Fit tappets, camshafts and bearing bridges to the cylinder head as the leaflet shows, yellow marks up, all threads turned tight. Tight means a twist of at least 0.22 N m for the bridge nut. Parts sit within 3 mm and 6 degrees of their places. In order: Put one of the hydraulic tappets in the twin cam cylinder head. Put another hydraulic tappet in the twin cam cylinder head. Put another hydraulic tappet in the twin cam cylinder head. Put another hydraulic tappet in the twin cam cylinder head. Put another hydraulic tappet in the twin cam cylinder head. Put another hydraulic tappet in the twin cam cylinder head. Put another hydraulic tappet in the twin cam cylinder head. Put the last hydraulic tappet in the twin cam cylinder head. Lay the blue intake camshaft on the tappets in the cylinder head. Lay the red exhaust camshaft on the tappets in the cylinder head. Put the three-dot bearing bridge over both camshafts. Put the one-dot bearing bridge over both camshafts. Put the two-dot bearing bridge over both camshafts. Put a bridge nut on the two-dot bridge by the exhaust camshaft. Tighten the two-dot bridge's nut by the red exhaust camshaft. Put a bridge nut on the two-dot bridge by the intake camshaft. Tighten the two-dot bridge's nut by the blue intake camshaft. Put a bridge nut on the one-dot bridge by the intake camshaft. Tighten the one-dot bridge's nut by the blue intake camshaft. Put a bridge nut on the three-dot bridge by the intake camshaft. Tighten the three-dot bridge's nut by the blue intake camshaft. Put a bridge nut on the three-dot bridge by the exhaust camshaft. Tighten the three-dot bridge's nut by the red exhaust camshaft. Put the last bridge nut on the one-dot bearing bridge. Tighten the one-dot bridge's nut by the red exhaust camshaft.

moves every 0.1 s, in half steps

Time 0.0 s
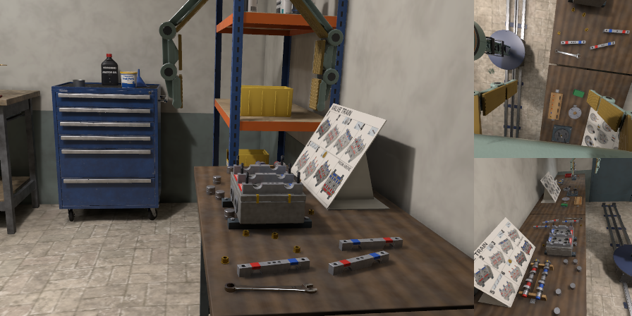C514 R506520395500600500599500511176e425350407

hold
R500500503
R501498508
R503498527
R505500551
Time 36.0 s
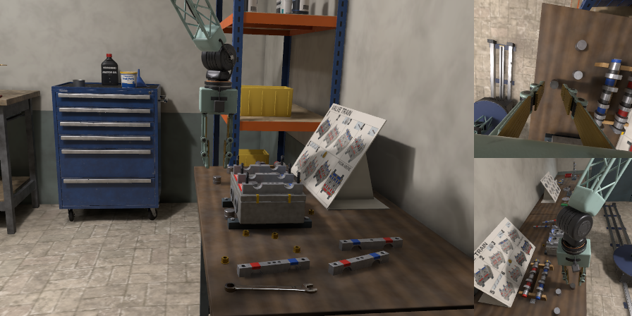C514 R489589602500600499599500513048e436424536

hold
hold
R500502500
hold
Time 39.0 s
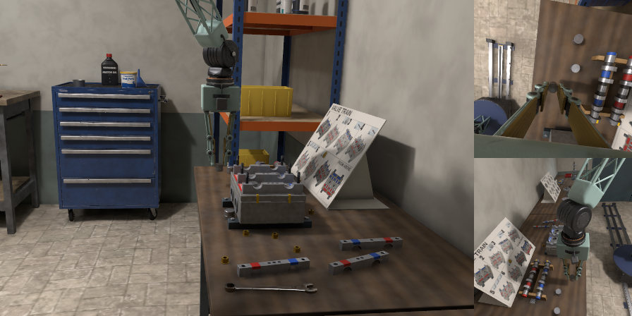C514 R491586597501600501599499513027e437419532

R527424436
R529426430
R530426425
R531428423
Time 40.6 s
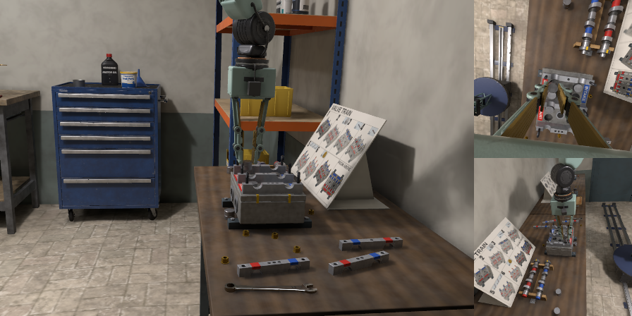C514 R512570543500600500599501513027e451396498

R500518500
R502506501
R500502500
hold
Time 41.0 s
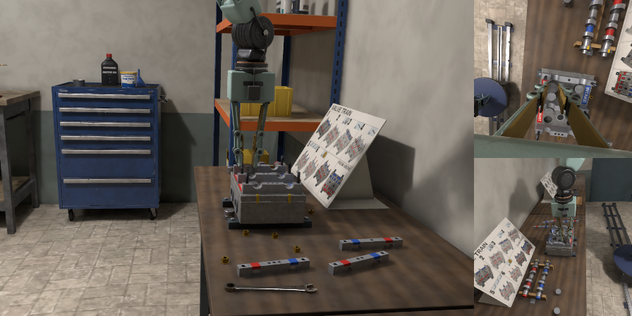C514 R512573543500600500599500513027e451398499

hold
hold
R502504501
R502510501
R500516500
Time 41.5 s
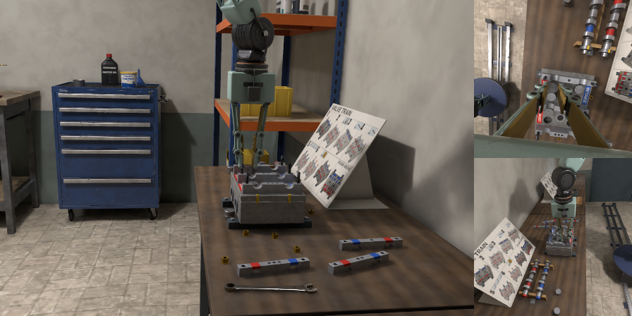C514 R513574544500600500599500513027e452398499

R500520500
R500520500
R498518499
R500514500
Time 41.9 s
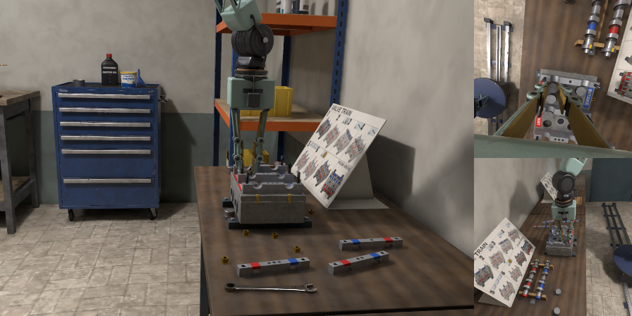C514 R513578544500600500599500513027e453401500

R500506500
R500502500
hold
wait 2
R500500500500500500510
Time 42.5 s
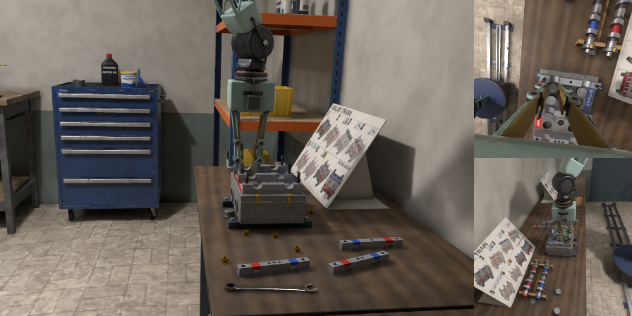C514 R513579544500600500599500513027e454402500

hold
hold
hold
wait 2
R500490500
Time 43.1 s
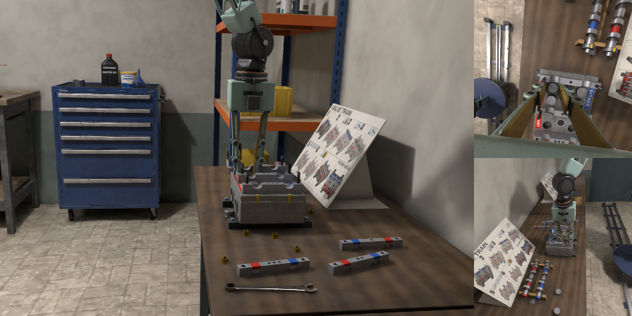C514 R513579544500600500599500513037e454402500

R500478500
R500454500
R499436502
R498434506
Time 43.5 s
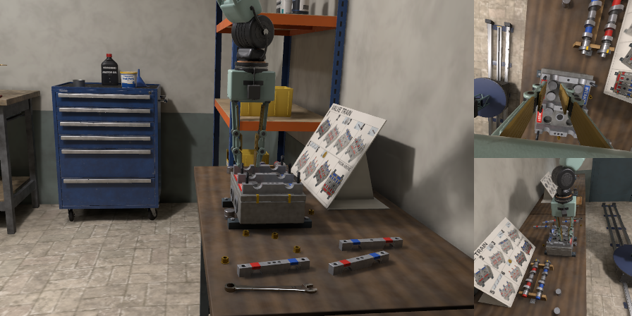C514 R513570544501600500599499513037e450396498

R499450514
R497474535
R492490559499500502511
R489500583
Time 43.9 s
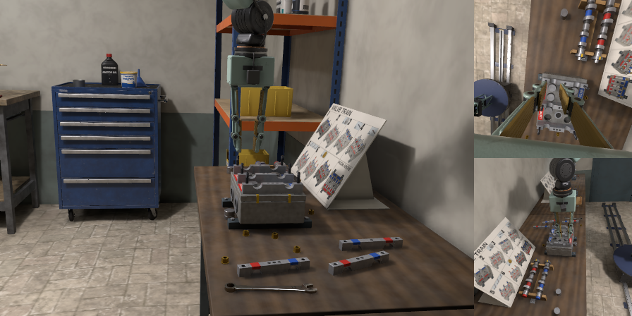C514 R512563551500600500599500513037e447394500

R490502599
R487502609
R488502612
R489510608
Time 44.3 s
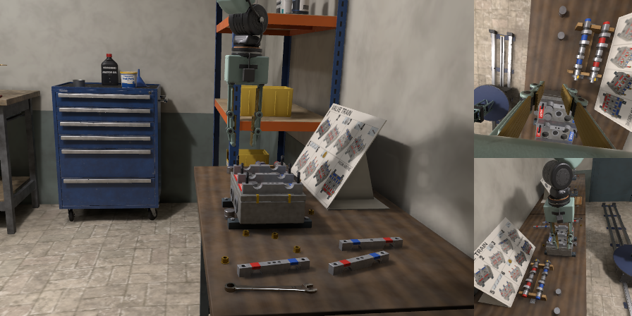C514 R509563573500600499599501512048e444402512

R489522603
R489536601
R490548599
R490556596
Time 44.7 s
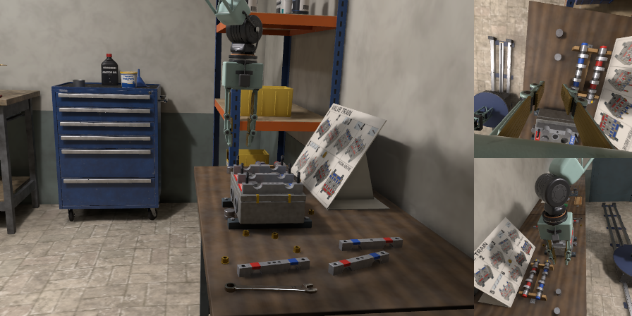C514 R507568592499600498599501512048e442416526

R492558590
R493560579
R493560564
R497556545
